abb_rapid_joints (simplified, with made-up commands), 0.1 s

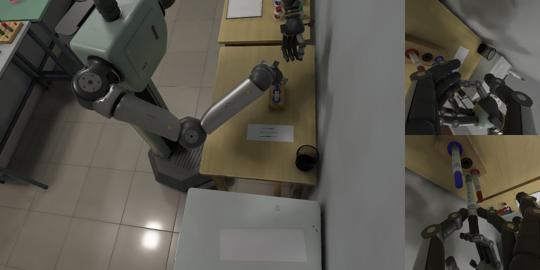R joints 62 2 -62 74 -68 -17 -22, 546 216 203, 6 63 -77, -97 22 11, 11, tips 0 -15 144, 23 78 145, 0 13 146, -23 79 145. L joints 91 71 -100 98 -41 24 -100, 602 287 256, 34 -64 -70, 58 -45 69, 39, tips 0 29 145, 23 -28 147, 0 -28 147, -23 -28 146. Torso joints 764. Base. Camera 735 -518 1180, -34 34 -88, 90 40 -19
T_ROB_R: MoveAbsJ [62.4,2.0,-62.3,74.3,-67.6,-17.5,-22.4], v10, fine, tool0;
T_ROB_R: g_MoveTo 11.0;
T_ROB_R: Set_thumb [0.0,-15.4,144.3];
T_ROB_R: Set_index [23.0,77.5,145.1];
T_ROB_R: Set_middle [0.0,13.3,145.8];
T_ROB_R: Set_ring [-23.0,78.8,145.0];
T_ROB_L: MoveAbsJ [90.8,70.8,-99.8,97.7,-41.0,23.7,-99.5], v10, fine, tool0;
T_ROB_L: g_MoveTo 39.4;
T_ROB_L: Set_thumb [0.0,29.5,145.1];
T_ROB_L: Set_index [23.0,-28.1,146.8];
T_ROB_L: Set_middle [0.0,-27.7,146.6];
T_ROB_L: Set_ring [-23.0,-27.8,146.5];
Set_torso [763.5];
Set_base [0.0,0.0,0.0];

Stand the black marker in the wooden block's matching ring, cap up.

T_ROB_R: MoveAbsJ [61.6,0.7,-64.9,71.1,-65.3,-17.8,-26.2], v200, fine, tool0;
T_ROB_R: g_MoveTo 0.0;
T_ROB_R: Set_thumb [0.0,-2.2,138.6];
T_ROB_R: Set_middle [0.0,-5.6,137.2];
T_ROB_R: Set_ring [-23.0,78.7,145.1];
T_ROB_L: g_MoveTo 39.3;
T_ROB_L: Set_thumb [0.0,29.1,144.9];
T_ROB_L: Set_index [23.0,-29.1,146.7];
T_ROB_L: Set_middle [0.0,-28.4,146.5];
T_ROB_L: Set_ring [-23.0,-27.9,146.4];
Set_base [0.1,0.0,0.0];
